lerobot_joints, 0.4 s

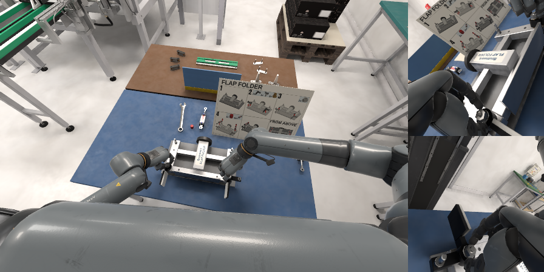R joints 41 55 -80 111 96 -51 -80, 331 -88 86, -3 5 -100, -61 79 5, 10, tips 17 28 123, 25 65 125, 6 44 75, -13 41 67. L joints -22 49 -34 122 21 -34 5, 361 191 85, 4 -3 -100, -79 61 -5, 10, tips 17 -27 123, 25 -65 125, 6 -43 74, -13 -40 67. Torso joints 890. Base. Head 4 60. Camera 118 5 778, 50 3 -87, 7 -100 0
{"right_j1.pos": 41.3, "right_j2.pos": 55.2, "right_j3.pos": -80.1, "right_j4.pos": 110.9, "right_j5.pos": 96.2, "right_j6.pos": -51.4, "right_j7.pos": -80.1, "right_grip.pos": 11, "right_thumb_x.pos": 16.9, "right_thumb_y.pos": 27.6, "right_thumb_z.pos": 123.1, "right_index_x.pos": 25.1, "right_index_y.pos": 65.0, "right_index_z.pos": 124.8, "right_middle_x.pos": 5.6, "right_middle_y.pos": 43.6, "right_middle_z.pos": 75.0, "right_ring_x.pos": -13.1, "right_ring_y.pos": 40.7, "right_ring_z.pos": 66.7, "left_j1.pos": -22.2, "left_j2.pos": 49.3, "left_j3.pos": -34.0, "left_j4.pos": 121.9, "left_j5.pos": 20.7, "left_j6.pos": -33.6, "left_j7.pos": 5.1, "left_grip.pos": 11, "left_thumb_x.pos": 16.6, "left_thumb_y.pos": -27.4, "left_thumb_z.pos": 123.3, "left_index_x.pos": 25.1, "left_index_y.pos": -65.0, "left_index_z.pos": 125.3, "left_middle_x.pos": 5.6, "left_middle_y.pos": -43.3, "left_middle_z.pos": 74.5, "left_ring_x.pos": -13.1, "left_ring_y.pos": -39.9, "left_ring_z.pos": 66.9, "t1.pos": 890.0, "forward.pos": 0.0, "left.pos": 0.0, "turn_left.pos": 0.0, "pan.pos": 3.9, "tilt.pos": 60.0}

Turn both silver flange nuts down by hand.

{"right_j1.pos": 41.3, "right_j2.pos": 55.1, "right_j3.pos": -80.2, "right_j4.pos": 110.9, "right_j5.pos": 96.1, "right_j6.pos": -51.4, "right_j7.pos": -80.0, "right_grip.pos": 5, "right_thumb_x.pos": 17.0, "right_thumb_y.pos": 33.0, "right_thumb_z.pos": 123.7, "right_index_x.pos": 25.0, "right_index_y.pos": 64.4, "right_index_z.pos": 125.0, "right_middle_x.pos": 5.6, "right_middle_y.pos": 43.6, "right_middle_z.pos": 75.2, "right_ring_x.pos": -13.2, "right_ring_y.pos": 40.7, "right_ring_z.pos": 65.9, "left_j1.pos": -22.2, "left_j2.pos": 49.3, "left_j3.pos": -34.0, "left_j4.pos": 121.9, "left_j5.pos": 20.7, "left_j6.pos": -33.6, "left_j7.pos": 5.1, "left_grip.pos": 4, "left_thumb_x.pos": 16.6, "left_thumb_y.pos": -31.2, "left_thumb_z.pos": 123.3, "left_index_x.pos": 24.5, "left_index_y.pos": -61.2, "left_index_z.pos": 124.5, "left_middle_x.pos": 5.6, "left_middle_y.pos": -43.3, "left_middle_z.pos": 74.6, "left_ring_x.pos": -13.2, "left_ring_y.pos": -39.9, "left_ring_z.pos": 66.6, "t1.pos": 889.9, "forward.pos": 0.0, "left.pos": 0.0, "turn_left.pos": 0.0, "pan.pos": 4.0, "tilt.pos": 60.0}
